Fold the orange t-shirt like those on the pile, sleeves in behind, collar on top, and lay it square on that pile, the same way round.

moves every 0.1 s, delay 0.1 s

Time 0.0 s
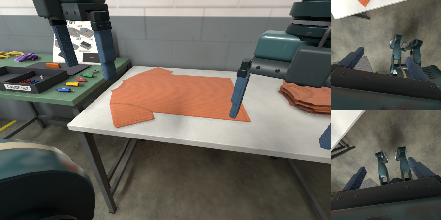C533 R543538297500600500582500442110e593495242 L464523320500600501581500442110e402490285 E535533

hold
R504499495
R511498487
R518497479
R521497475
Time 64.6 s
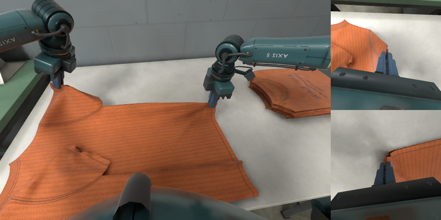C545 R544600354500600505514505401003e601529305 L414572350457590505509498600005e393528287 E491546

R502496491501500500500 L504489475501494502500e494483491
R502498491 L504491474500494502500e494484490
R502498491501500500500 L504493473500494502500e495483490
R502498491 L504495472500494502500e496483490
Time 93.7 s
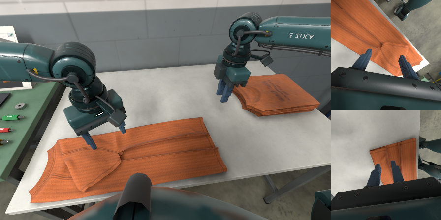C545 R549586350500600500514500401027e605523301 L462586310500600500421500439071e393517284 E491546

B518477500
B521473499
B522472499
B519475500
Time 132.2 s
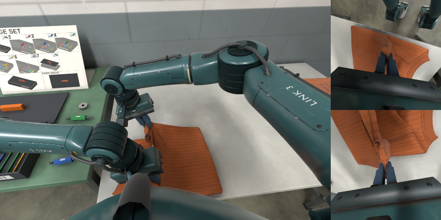C545 R486611339533594504406534490006e538539319 L493610291534594504407534490007e399556289 E491546

R515499502500504500500 L509500501500504500500 B500500518
R516499501500504499500 L509500501500504500500 B500500520
R517500501500504499500 L510499501500504499500 B500500521
R518500501500504500500 L511499500500504499500 B500500522
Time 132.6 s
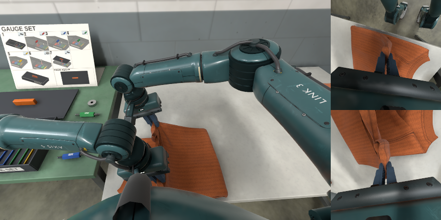C545 R493611339534594502406534495006e544539320 L496610292534594502406534496007e403556292 E491546

R518500501500505500500 L511500500500504500500 B500500522
R518500501500505500500 L511500500500505500500 B500500522
R518500500499504500500e517496501 L510500500500505500500 B500500522
R518500500500504500500e516495501 L510500500500504500500 B500500522
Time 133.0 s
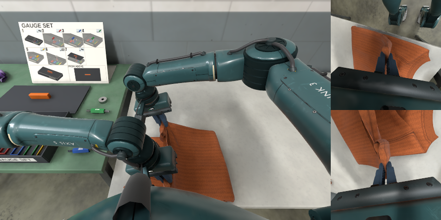C545 R501611340534594500406534502006e552539320 L501610292534594499406534502007e408557294 E491546

R517500499500504499500 L510500499500504500500 B500500521
R515500499500504500500 L509500500500504500500 B500500519
R513500500500504500500 L508500500501503499500 B500500517
R512500500500503500500 L507500500501503499500 B500500515
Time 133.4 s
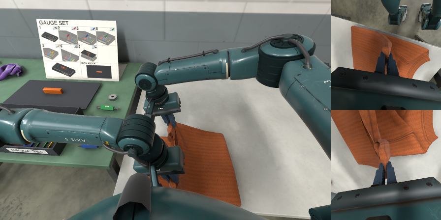C545 R508611340534594498406534508006e559537320 L505610291534594497406534508007e412557296 E491546

R510500499499502500500 L506500499500503500500 B500500513
R508499499500502500500 L505499499 B500500510
R506500499 L503500500500501500500 B500500507
R504500500500501499500 L502500500 B500500505
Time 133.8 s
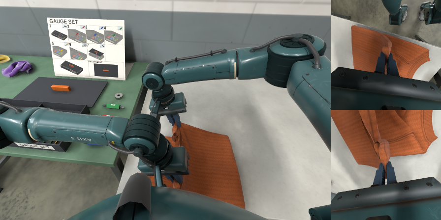C545 R512611339533594497406534511006e563537320 L508610291534594496407534511007e415557297 E491546

hold
hold
hold
R496506500500500498500 L495506500500500498500
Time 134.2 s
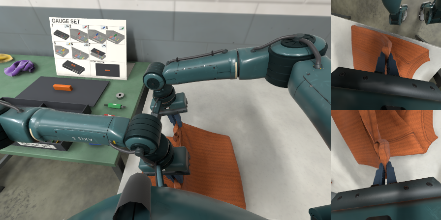C545 R513611339534594496407534511006e563537320 L508610291534594496407534512007e415557297 E491546

R491513501499500496500 L491513500499500496500
R489515501499500495500 L488516501499500495500
R490515500500500496500 L489515501499500496500
R490515500500500496500 L490515500500500496500
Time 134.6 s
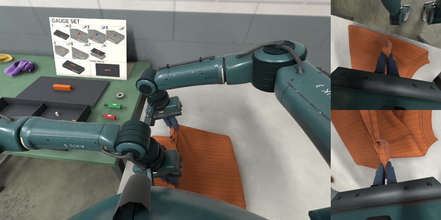C545 R510616340539592495409540511006e557540321 L504615292539592495409540511007e410560293 E491546

R490515501499500496500 L490514500500500496500
R491513501500500496500 L490514500499500496500
R492513500500500496500 L491513501499500496500
R493512501500500497500 L492513501500500497500
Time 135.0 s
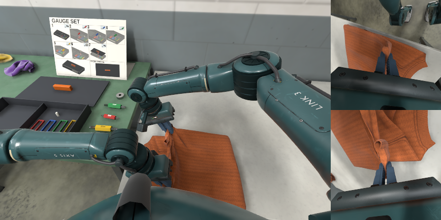C545 R505622340545589494412545511006e548545320 L500621292545589494411545511007e403564288 E491546

R493512501500500498500 L493512500500500497500
R493512500500500497500 L493512500500500497500
R493512500 L493511501500500497500
R495507500500499499500 L496507500
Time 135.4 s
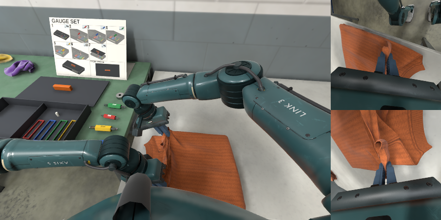C545 R502627340549587494414549511006e541550318 L497627292549587494414549511007e398567283 E491546

hold
L500500500
hold
hold
hold
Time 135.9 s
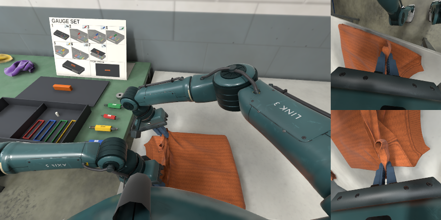C545 R502628340549587494414550510006e539551318 L496628292550587494414550511007e397568282 E491546

hold
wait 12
R499506501 L498505500
R497511501 L495511500
R496513500 L494513501
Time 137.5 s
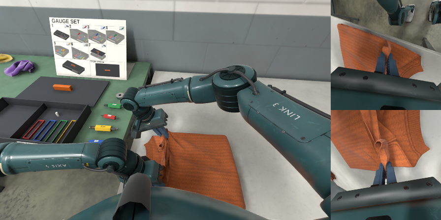C545 R501630340549587494414550510006e538552318 L495629292549587494414550511007e396568282 E491546

R496511500500500500506 L495512501500500500505
R498507500 L497507501
R499502500500500500505 L499502500500500500507
R499500500 L499500500
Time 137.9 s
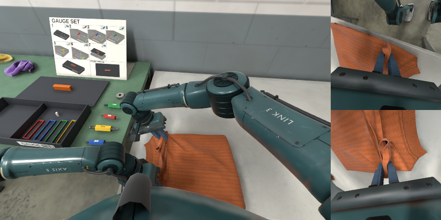C545 R500634340549587494414550510015e536555316 L494633293550587494414550511015e396570280 E491546

R499500500500500500508 L499500500499500500508
R499500500 L499500500
R499500500500500500507 L499500500500500500507
R499500500
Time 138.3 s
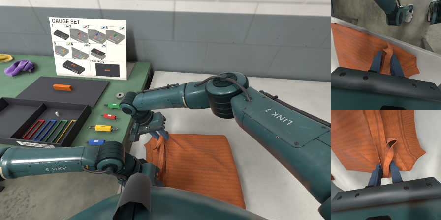C545 R500634340549587494414550510027e535555316 L493633292550587494414550510027e395570280 E491546

R499500500 L499500500500500501500
R499501501501500505500e509495504 L499501500501500506500e507495509
R499502501501500511500 L499501501502500511500
R500502501501501514500 L500502501502500513500
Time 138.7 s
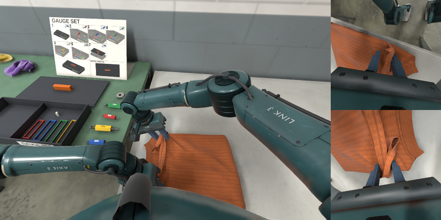C545 R499634341545589495411545511030e536554317 L493634293544590495411544511030e397569281 E491546

R499502500501501514500 L500502501502500514500
R499502500502500514500 L499502501502500514500
R499502501502500514500 L498502501501500514500
R499501501501500514500 L499503501501500514500
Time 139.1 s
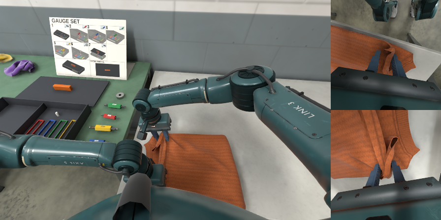C545 R499635341525597497404525512030e549553319 L493634293525597497404525512030e405567288 E491546

R498501501501500513500 L499503501502500513500
R495502501501500508500 L495502501501500508500
R491502501500500504500e498499500 L491501501500500504500
R489502501500500502500 L489501501500500502500
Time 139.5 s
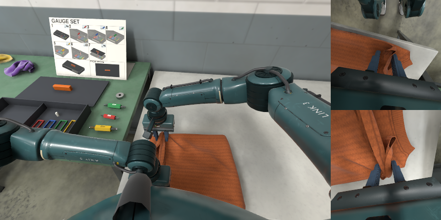C545 R497636341510600499401510512030e558553319 L491635293509600499401510512030e413566293 E491546

R490501501 L490501501
R491501501500500502500 L491501501500500502500
R491501501 L491501501
R490501501500500502500 L491501501501500502500
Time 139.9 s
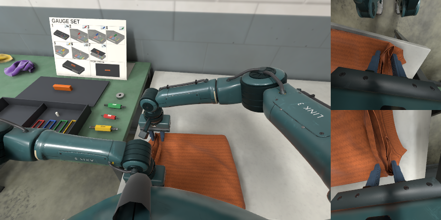C545 R493637342507600499401507512030e555554319 L487636294507600499401507512030e410565292 E491546

R489501501501500502500 L490501501
R490501501501500502500 L490501501500500502500
R492500501 L490501501
R492500501500500502500 L491500502500500502500
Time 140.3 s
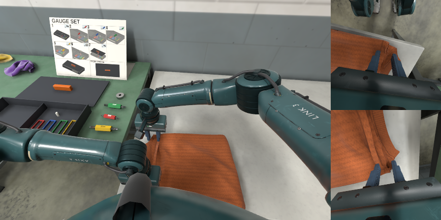C545 R489637342504600500401504512030e552555319 L482636294504600499401504512030e408564291 E491546

R491500501 L490500501
R491500501500500502500 L490500501500500502500
R491500501500500502500 L491500501500500502500e496494500
R491500501500500502500 L491500501501500502500
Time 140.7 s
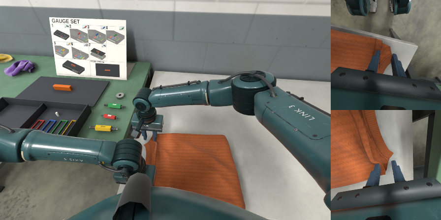C545 R485637343502600500401502512030e550556319 L478636295502600500401502512030e405563290 E491546

R492499501500500502508 L492499501501500502509
R496494501 L495494501
R501488500501500500511 L500488500500500500515
R504485500 L503486500
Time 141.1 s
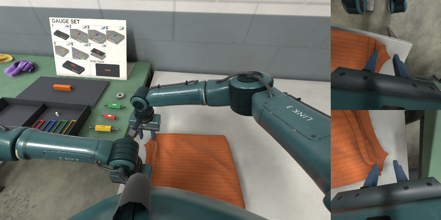C545 R482635343500600500401500512042e549556318 L476635295500600501401500512043e404561290 E491546

R504485500500500500509 L504486500499500500509
R503485500 L504485500
R503487500 L503486500
R502492499 L502492500
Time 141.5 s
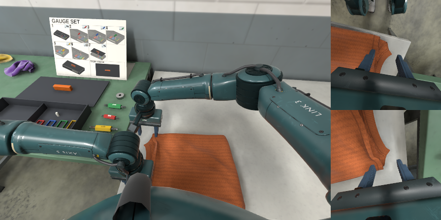C545 R484629343500600500401500512055e551552319 L477628295500600500401500512055e404558291 E491546

hold
L500500500
hold
R500501500500500500504 L500500500500500500505
R503502500500500499500 L503502499500500499500
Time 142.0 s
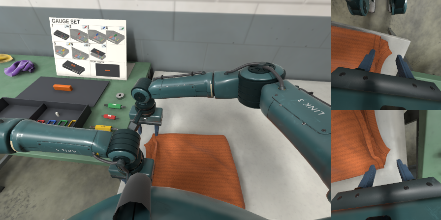C545 R484627343500600500401500512055e552551320 L477627295500600500401500512055e404558292 E491546

R507504500500500497505 L505504497500500498507
R509505500499500497500 L506505497500500497500
R508505500499500497505 L507505497500500497505
R508505500500500497500e499496501 L507505497500500497500
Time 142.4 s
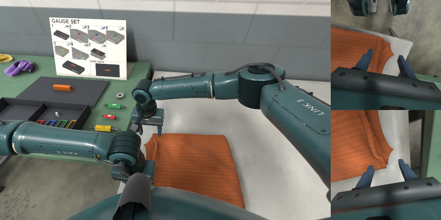C545 R486629343503600499401503512064e553552319 L479628294503600500401503512065e405559291 E491546

R508505499500500497505e499496501 L507505497500500497504
R508504499500500497500e501501500 L506505497499500497500
R507505499500500497500 L506506497499500497500
R505508500 L504507498
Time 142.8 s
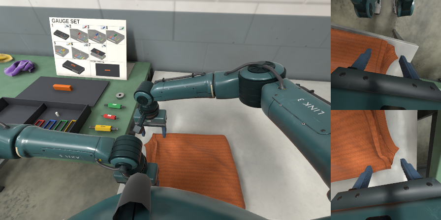C545 R490631342507600499401507512074e553551320 L482630293507600499401507512074e405561291 E491546

R502509500 L501509499
R500510500 L500510500
R499510500 L500510500
R500510500 L500510500
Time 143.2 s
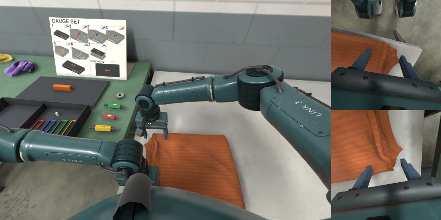C545 R491634342509600499401509512074e552553319 L483634292508600499401509512074e406564290 E491546

R500510500 L500510500
R500510500 L500509500
R499509500 L500509500
R500506500
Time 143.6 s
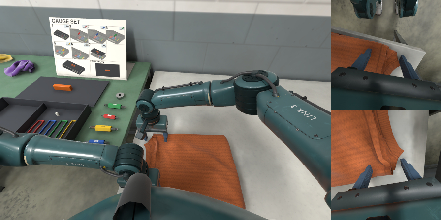C545 R491639342509600499401509512074e551556319 L483638292509600499401509512074e406566289 E491546

R500503500 L500502500
hold
hold
R500502500499500499500 L500502500500500500500
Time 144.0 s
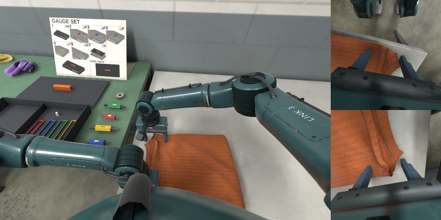C545 R491640343509600499401509512074e551556318 L483639293509600499401509512074e406567289 E491546

R500502500499500498495 L500502500500500499494e499497501
R501502500 L501502500e500498501
R502502500500500499495 L502502500500500499490
R503502500 L503502500500500499495
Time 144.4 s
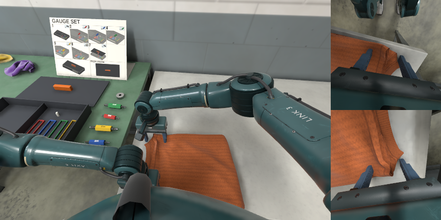C545 R491640343512599499401512512066e549557318 L484639292511599499401511512064e406566290 E491546

R504502499500500499490 L502502500500500499497
R504502499 L502502500
R503501500499500499497 L503502500499500499490
R503501500499500499500 L503502500
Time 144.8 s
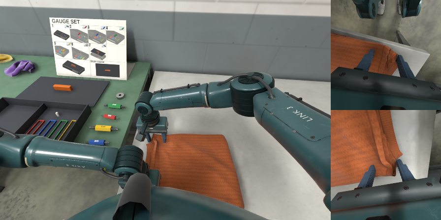C545 R493640342513599499402513512055e550556318 L485639292512599499401512512055e406566289 E491546

R503502500500500499495 L502502500500500499496
R504502500500500498500 L503502500
R503502500500500498494 L502502500500500499494
R504502500499500498500 L503502500499500498500
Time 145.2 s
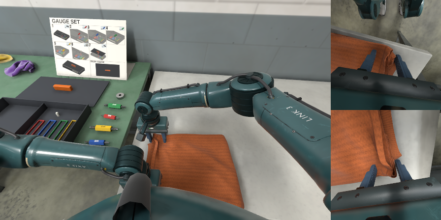C545 R494640342516599498402516512046e549556318 L486639292514599499402514512046e406567289 E491546

R504502500499500498496 L502502499499500498496
R504502500500500498500 L503502499
R504502499500500498494 L502502500500500498494
R504502499500500497500 L503502500
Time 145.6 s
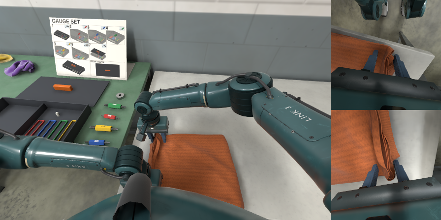C545 R495640342519598498402519512037e549556318 L487639292517599498402517512037e406567289 E491546

R503502500499500497495 L502502499499500498495
R504502500499500497500 L503502499499500497500
R504502500500501497494 L502502500500500497495
R504502500 L503502500500500497500
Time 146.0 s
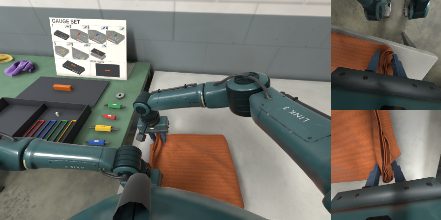C545 R496640342523597497403523512028e548556318 L488639292521598498403521512028e405568288 E491546

R503502500500500499494 L502502500499500498494
R503502500 L502502499
R503502500500500500493 L502502499500500499494
R504502500 L503501499
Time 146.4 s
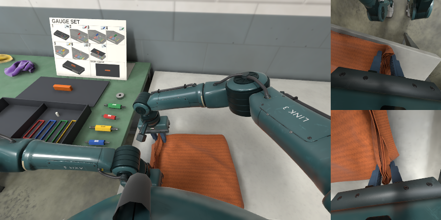C545 R497640342525597497404525512019e547556318 L489639292524597497404524512019e404568287 E491546

R503502500500500501493 L502502500499499500493
R503502500 L502502500
R503503500 L502502499
L502502499500500501493
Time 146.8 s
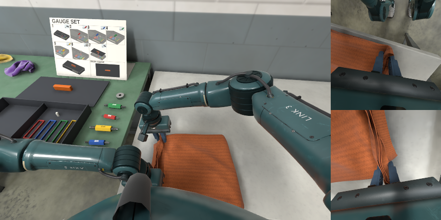C545 R498639342524597497404524512015e549556319 L490639292525597497404525512014e404569287 E491546

L501503499500500501493
R502503500500500500492
hold
L499504500499500501496
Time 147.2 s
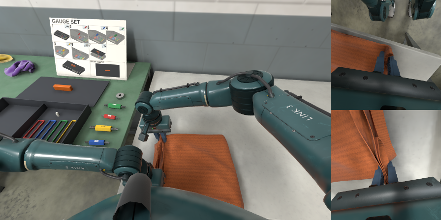C545 R499639342524597497404525512011e549555319 L491638292524597498404524512010e405569288 E491546

hold
R500504500500500501495
hold
hold
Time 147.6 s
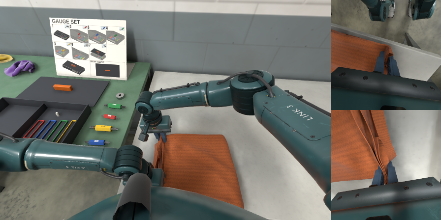C545 R499639342524597497404524512011e549555319 L491638292524597498404524512010e405569288 E491546

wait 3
R501499500500500499500 L500498499499500500500
R501493500e500492502 L500492499499500499500
R501489500499500499500 L501489500
R502487501 L502487500500500499500
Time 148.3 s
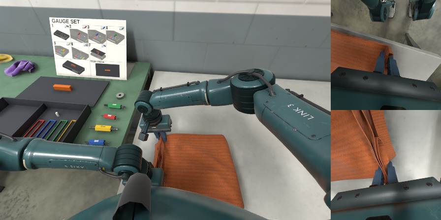C545 R499637341525597497404525512010e549554319 L491637291525597497404525512009e405568288 E491546

R502486501500500498500 L503486500500500498500
R502485501 L502486501
R503484500500500498500 L504484500499500499500e501490505
R507482500 L507482500499500499500
